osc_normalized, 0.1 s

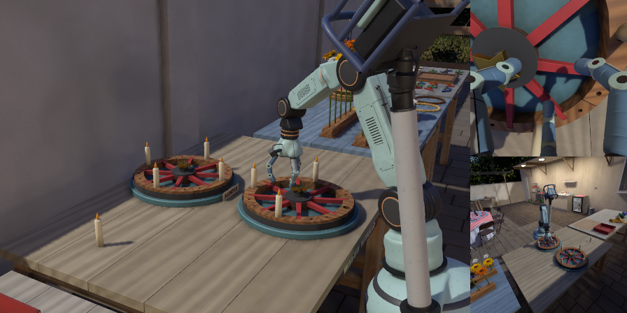R 394 -209 91, 1 4 -100, 72 -69 -2, 72, tips 0 -45 147, 37 22 147, -38 22 147. Base. Camera -208 1285 753, 44 -83 -34, -88 -47 1

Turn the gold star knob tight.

[-0.039, -0.045, -0.001, -0.002, -0.008, 0.056, 0.02, 0.000, 0.007, 0.000, 0.000, 0.000, 0.000, 0.000, 0.000, 0.000, 0.000, 0.000, 0.000]
